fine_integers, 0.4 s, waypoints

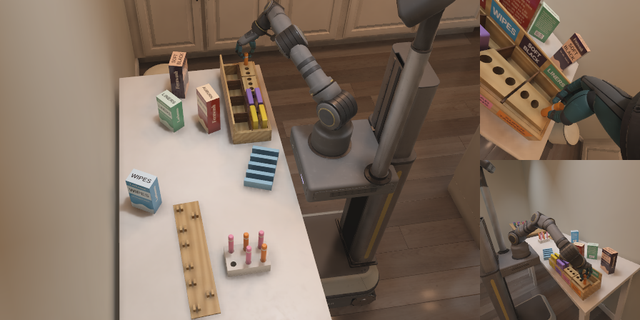R 280 -486 116, 0 -1 -100, 100 0 0, 14, tips 13 24 105, 18 50 105, 3 50 105. Base. Camera 534 1112 1373, -9 -64 -76, -99 14 1
28015,-48632,11637,22117,22225,-153,1377,1264,2384,10463,1804,5012,10509,338,5029,10528,0,0,0

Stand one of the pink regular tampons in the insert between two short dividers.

28018,-48643,11647,22117,22222,-152,2447,1260,2004,10465,1802,5778,10510,338,5794,10528,9,-8,0
